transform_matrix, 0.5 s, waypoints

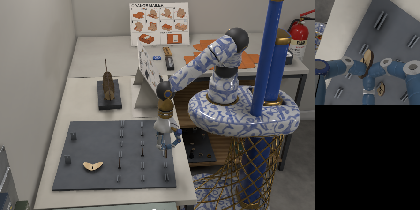R 379 364 100, 0 14 -99, 100 -4 0, 1, tips 0 -10 131, 6 6 131, -5 6 130. Base. Camera 518 1509 1030, -8 -84 -53, -100 9 1
matrix: 0.041 0.999 0.005 0.379 0.989 -0.042 0.141 0.364 0.141 -0.001 -0.990 0.100; gripper: 0.001; thumb: 0.000 -0.010 0.131; index: 0.006 0.006 0.131; middle: -0.005 0.006 0.130
base: 0.000 0.000 0.000

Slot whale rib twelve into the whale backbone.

matrix: 0.042 0.999 0.002 0.382 0.990 -0.042 0.138 0.358 0.138 -0.003 -0.990 0.115; gripper: 0.012; thumb: 0.000 0.007 0.117; index: -0.015 -0.009 0.107; middle: 0.015 -0.009 0.107
